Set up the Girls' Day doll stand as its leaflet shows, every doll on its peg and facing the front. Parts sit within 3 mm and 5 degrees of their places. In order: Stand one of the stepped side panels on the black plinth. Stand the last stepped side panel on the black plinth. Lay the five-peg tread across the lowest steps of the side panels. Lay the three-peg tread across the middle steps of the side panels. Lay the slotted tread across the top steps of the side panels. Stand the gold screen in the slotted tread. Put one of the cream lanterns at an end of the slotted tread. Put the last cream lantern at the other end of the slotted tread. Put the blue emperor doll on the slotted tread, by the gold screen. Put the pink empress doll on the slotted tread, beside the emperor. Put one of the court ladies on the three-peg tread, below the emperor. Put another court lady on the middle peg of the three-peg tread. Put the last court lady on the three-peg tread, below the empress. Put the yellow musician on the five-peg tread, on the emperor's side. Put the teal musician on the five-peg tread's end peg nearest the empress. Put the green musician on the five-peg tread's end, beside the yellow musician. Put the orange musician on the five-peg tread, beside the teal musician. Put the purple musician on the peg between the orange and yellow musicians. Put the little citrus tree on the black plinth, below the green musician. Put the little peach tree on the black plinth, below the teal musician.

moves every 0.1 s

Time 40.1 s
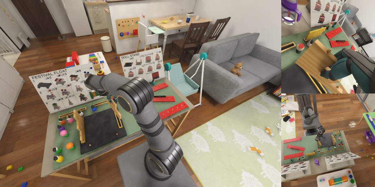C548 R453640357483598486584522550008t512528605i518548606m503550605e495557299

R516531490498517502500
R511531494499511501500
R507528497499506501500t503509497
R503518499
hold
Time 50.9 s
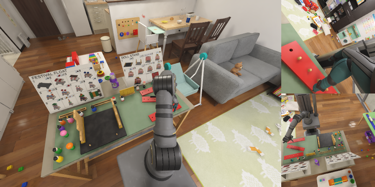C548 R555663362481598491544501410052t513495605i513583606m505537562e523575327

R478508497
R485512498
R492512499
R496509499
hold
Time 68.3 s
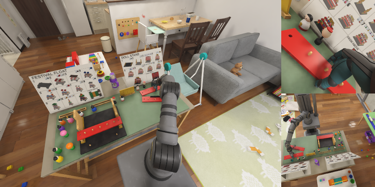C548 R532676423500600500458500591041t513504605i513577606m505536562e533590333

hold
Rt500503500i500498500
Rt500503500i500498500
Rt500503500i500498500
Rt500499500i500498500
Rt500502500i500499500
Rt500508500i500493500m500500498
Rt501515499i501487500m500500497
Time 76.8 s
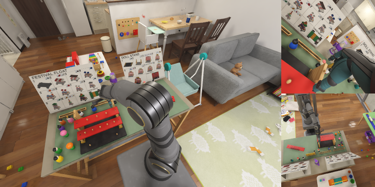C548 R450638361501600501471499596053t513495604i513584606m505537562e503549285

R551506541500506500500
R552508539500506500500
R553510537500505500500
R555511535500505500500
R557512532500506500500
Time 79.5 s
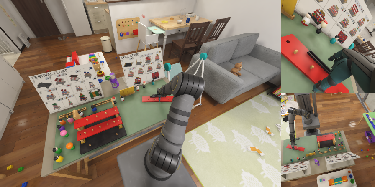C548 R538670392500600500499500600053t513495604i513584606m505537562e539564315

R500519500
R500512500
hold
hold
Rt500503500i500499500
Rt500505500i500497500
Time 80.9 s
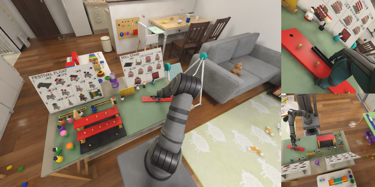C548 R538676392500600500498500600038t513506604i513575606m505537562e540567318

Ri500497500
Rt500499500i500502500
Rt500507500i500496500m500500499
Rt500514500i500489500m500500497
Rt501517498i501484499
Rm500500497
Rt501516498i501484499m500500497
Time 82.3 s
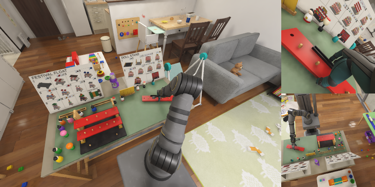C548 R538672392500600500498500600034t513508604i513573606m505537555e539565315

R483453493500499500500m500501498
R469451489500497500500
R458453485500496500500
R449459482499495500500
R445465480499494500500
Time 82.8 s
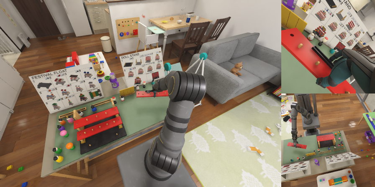C548 R524652387500600500494500600034t513508604i512573606m505538553e530553302

R442470478499494500500
R440474478500494501500
R439477477500494501500
R439479477500494500500
R438481477499494500500
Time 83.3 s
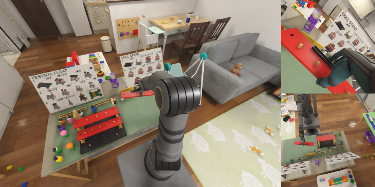C548 R497640377500600500485500599034t513508604i512573606m505538553e519547290

R437484477499494500500
R437486477499494500500
R436487477500494500500
R436488477500494501500
R436490476500494501500
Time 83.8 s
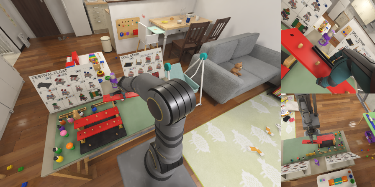C548 R468634367501600500476501597034t513508604i512573606m505538553e514547286

R436492476500493501500
R436494476500493500500
R437497477499493500500
R437499477499494500500
R442503478499494500500
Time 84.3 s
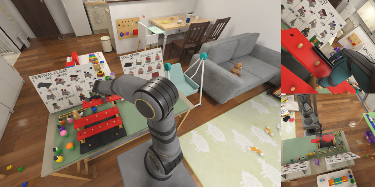C548 R439632356501600499466501594034t513508604i512573606m505538553e506549290

R447505480500495501500
R461509485500496501500
R473511490
R486513495500498500500
R494513498
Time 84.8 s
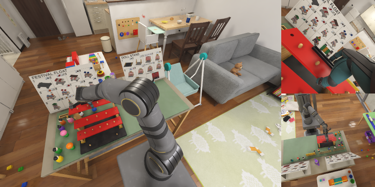C548 R422636350501600499461501592034t513508604i512573606m505538553e497554295

R499509500
Rt500516499
hold
hold
hold
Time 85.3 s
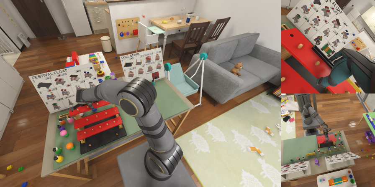C548 R422638350501600499460501592034t513509605i512573606m505538553e496555295

hold
R502499501
hold
hold
hold
R501502501
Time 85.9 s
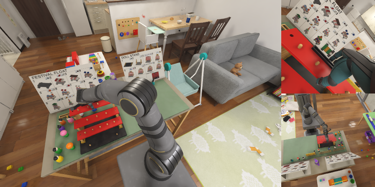C548 R422638350501600499460501592034t512509605i512573606m505538553e496554295

R501505501499501500500
R501507500
R501507500
R501507500
R501507501e499503505
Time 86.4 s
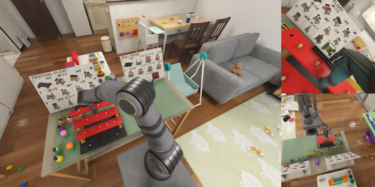C548 R422641350501600498461502592034t512509605i512573606m505538553e495555296

hold
R501502501
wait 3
Rt500508499i501492500
Rt500499500i500499500
Ri500501500
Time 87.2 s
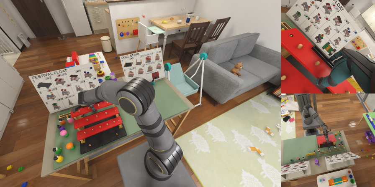C548 R422642350501600498461502592036t512507605i513574606m505538553e495556297

Rt500499500i500501500
Rt500498500i500502500
Rt500498500i500503500
Rt500492500i500507500m500499504
Ri500505500m500498506
Ri500502500m500498506
Rm500500505
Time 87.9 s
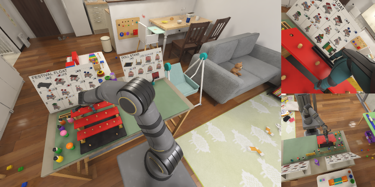C548 R422642350501600498461502592047t512499605i512581606m505536558e495556297

R500496501m500501504
R500490502
R500484503m500500502
R501480503
R501482502
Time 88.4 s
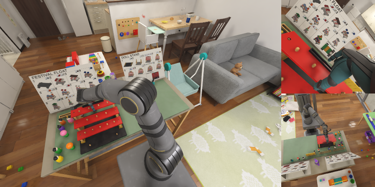C548 R422638351501600498461502592048t512498605i512580606m505537562e497555297

R501489502
hold
hold
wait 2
Rt500499500i501502500m500500504
Rt500496500i502505500m499501517
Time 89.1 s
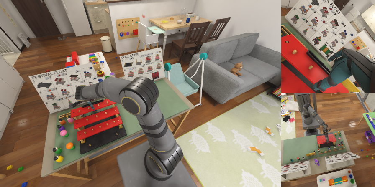C548 R422635351501600498461502592048t512498605i513581606m505536563e498554296

Rt500494499i504507499m498519535
Rt500493499i504506499m498546538
Ri503504499m499546525
Rm500534508
Rm500517500
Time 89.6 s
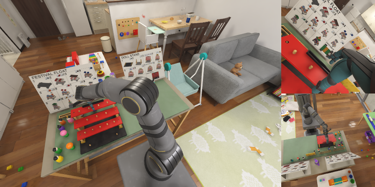C548 R422635351501600498461502592081t512490603i517589604m503581606e498554296

hold
hold
R502497502t500507501i500497501m500498499
R504494505t500512501i500492501m500492499
R511493512t500515501i500489501m500489500
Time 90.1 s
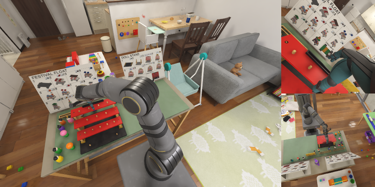C548 R422634352501600498461502592077t512496604i517585605m503586605e498554296

R518494521499500499500t500512500i500488500m500488500
R527497531498499499500t500512500i500489500m500488500
R533500539497499499500t500513500i500489500m500488500
R538503545t500515500i500489500m500488500
R540506548497500499500i500489500m500488500
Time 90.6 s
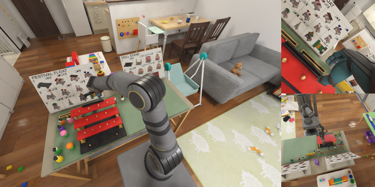C548 R434633365502600495460505592039t512516605i517567606m503567605e503554300

R541508548t500503500i500489500m500490500
R541510548497499499500t500502500i500494500m500495500
R541511548498499499500i500498500m501500500
R541513548498499498500t501507499i500496499m500498500
R540516547498500498500t500501500i500498500m500499500
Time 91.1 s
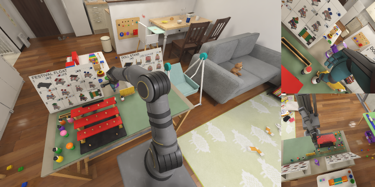C548 R453638386504600491459510591024t513522605i517557605m504559605e509559311

R539518545498500499500t501506499i500495499m500497500
R536519542498500499500t500498500i500501500m500499500
R532520537498500499500
R524520528e512523522
R517520519e509519517
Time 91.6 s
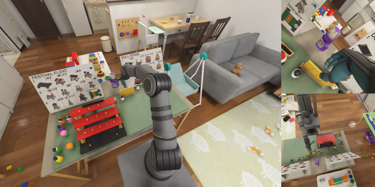C548 R467646402506599488460514590021t513523604i517556605m504557605e515569323

R510518511500500500500e505513511
R504515505
R501509501
hold
R500501500
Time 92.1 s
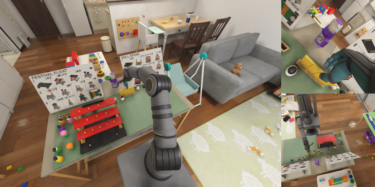C548 R470653406506599487460514590022t513522604i517557605m504557605e516573326

R500500500
hold
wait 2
R501509500
R501518500500499500500
R501522500
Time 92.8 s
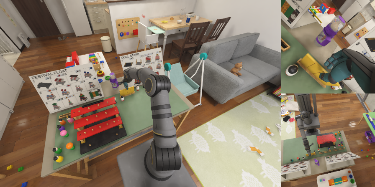C548 R470657406506599487459514590022t513522604i517557605m504557605e516574327

R501519500
R501512500
hold
hold
Rt500502500i500498500m500497500
Rt500504500i500496500m500495500
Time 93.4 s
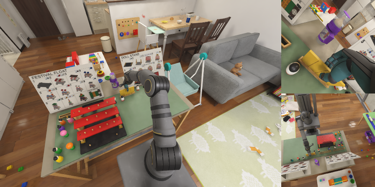C548 R471661406506599487459514590021t513522604i517556605m504556605e516576328

Rt500504500i500496500m500495500
Rt500504500i500495500m500495500
Rt500504500i500495500m500495500
Ri500495500m500495500
Rt500504500i500495500m500495500
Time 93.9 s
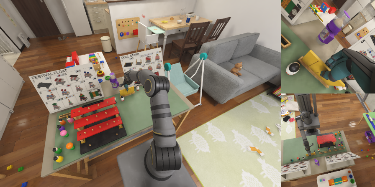C548 R471661406506599487459514590008t513528604i517549605m504548605e516576328

Rt500504500i500495500m500495500
Rt500504500i500495500m500495500
Rt500501500i500497500m500499499
Rt500504499i500498499m500499499
Rt500505498
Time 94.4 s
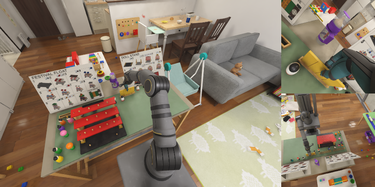C548 R471661406506599487459514590004t513529605i517545606m503545606e516576328

Rt500507498i500497499m500497499
Rm500496499
hold
hold
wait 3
R500500499
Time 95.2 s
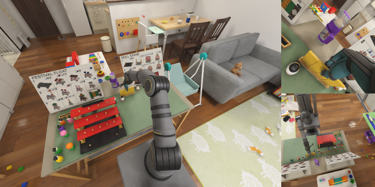C548 R471661406506599487459514590003t513530605i518545606m503545606e516576328

hold
hold
hold
R500490500
R500479500
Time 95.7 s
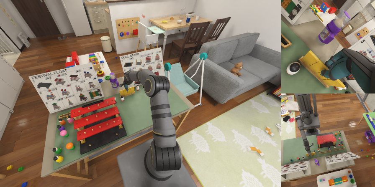C548 R471660406506599487459514590003t513529605i518545606m503545606e516576328

R498471501
R496468501
R490467496499500500500
R484465488
R475464477498500499500
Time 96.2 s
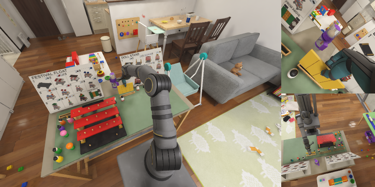C548 R467646404506599487459514590002t513530605i518545606m503544606e515570324

R467464469498501498500
R462466464498501498500
R460468462498500498500
R459470462497500498500
R458472461497500498500
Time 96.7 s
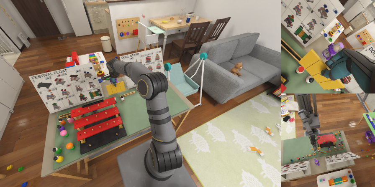C548 R451631389509598484460518590002t513530605i518545606m503544606e508562315

R457473460497500498500
R457475459497500498500
R456477459498500498500
R457480460498500498500
R459484462498500498500
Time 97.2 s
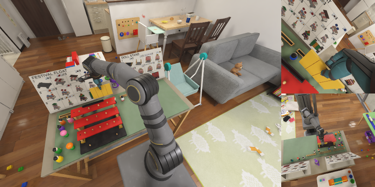C548 R431620371512597480461523589002t513530605i518545606m503544606e499561309

R464488466497501498500
R471493473
R479499481
R488505489e495505502
R495509495e499503503
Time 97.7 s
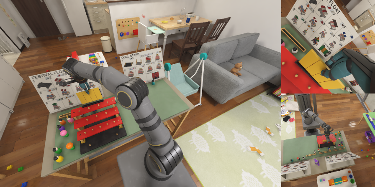C548 R418618360514597478462526589002t513530605i518545606m503544606e492563307

R500508499
hold
hold
hold
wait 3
R501498501
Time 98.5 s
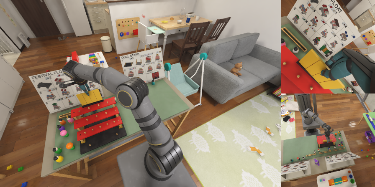C548 R418620359513597478462526589002t513530605i518545606m503544606e492564308

hold
hold
Rt501506499i500496499
hold
hold
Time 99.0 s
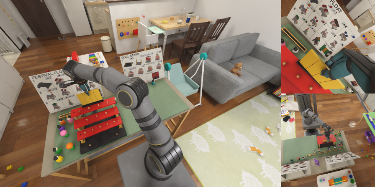C548 R418620359513597478462526589002t513530605i518545606m503544606e492564308

R501502500500496500500
R502505500500493500500
R502506501
R502505501
R501504501499499500500
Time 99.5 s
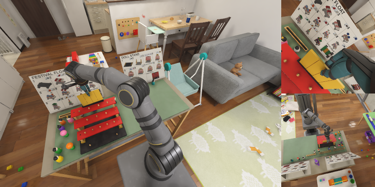C548 R418622359515597479456526586002t513530605i518545606m503544606e493564308

hold
R500501502
R499500502
R499500501501500501500
R499500500502500501500
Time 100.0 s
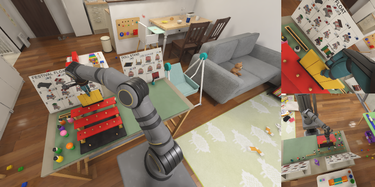C548 R418623360515596478456526586002t513530605i518545606m503544606e492564309

R500500498505500502500
R500499495507500503500
R502500492510500505500
R504500490512500506500
R506501491511500507500
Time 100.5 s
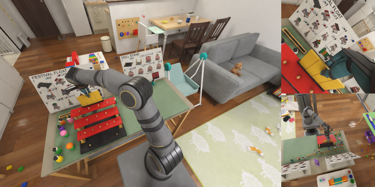C548 R418623358510599490455513588002t513530605i518545606m503544606e496559303

R506502493509500506500
R506503496506500506500
R505503498503500504500
R504502499501500503500
hold
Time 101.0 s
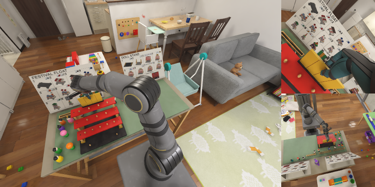C548 R420624356502600499454501589002t513530605i518545606m503544606e499554298

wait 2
Rt500504498i500497498m500498499
Rt500502500i500499500m500499500
Rt500499500i500501500m500501500
Rt500499500i500501500m500502500
Rt500498500i500502500m500502500
